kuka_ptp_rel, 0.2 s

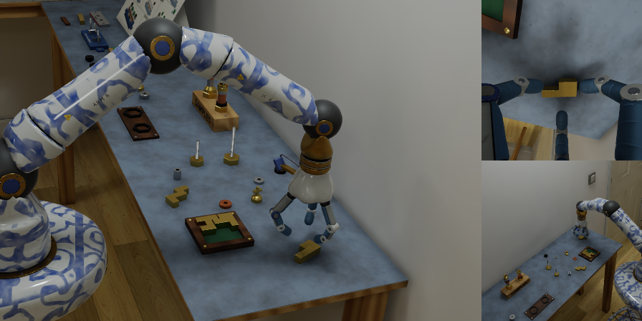R joints -16 48 -23 75 19 61 -11, 621 25 49, 0 0 -100, 100 2 0, 55, tips 0 -36 137, 30 17 137, -31 18 137. Torso joints 525. Base. Camera 194 -1118 881, 21 85 -49, 98 -19 8

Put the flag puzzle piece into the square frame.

PTP_REL {A1 0.90, A2 2.58, A3 -0.81, A4 -3.24, A5 1.17, A6 0.97, A7 4.30}
GRIP(54.8)
